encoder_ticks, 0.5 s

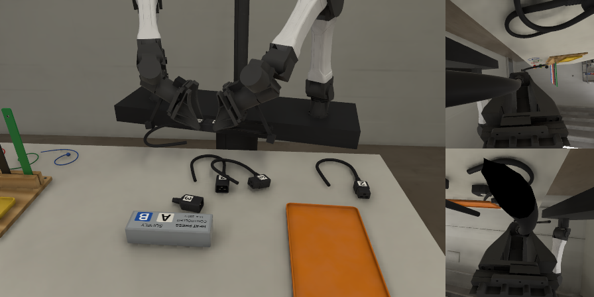R joints 25 9 124 8 37 -45, 357 -35 118, 0 88 -47, -100 1 1, 32. L joints 25 10 122 10 36 -45, 358 27 122, -2 -88 -47, 100 -1 -1, 34. Camera 1193 266 539, -84 -23 -49, -26 97 -1
2327,2153,3462,2144,2466,1536,32,2338,2163,3438,2159,2463,1537,34

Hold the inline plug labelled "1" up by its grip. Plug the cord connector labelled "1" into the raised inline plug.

2333,2156,3462,2151,2466,1533,22,2347,2168,3438,2159,2464,1537,24
